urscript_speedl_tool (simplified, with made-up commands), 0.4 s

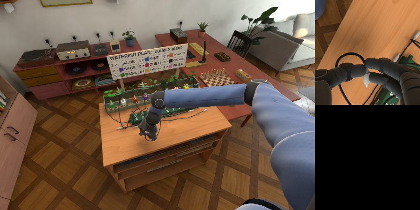R -75 828 518, -21 95 21, -69 -30 66, 0, tips 0 -14 158, 15 4 160, -15 13 160. Base. Camera 920, 0 73 68, 100 0 0

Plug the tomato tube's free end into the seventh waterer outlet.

speedl(in_tool([-0.001, 0.001, 0.001, -0.02, 0.01, 1.83]), a=5)
rq_move(255)
set_thumb([0.000, 0.000, 0.000])
set_index([0.000, 0.000, 0.000])
set_middle([0.000, 0.000, 0.000])
set_base([0.000, 0.000, 0.000])
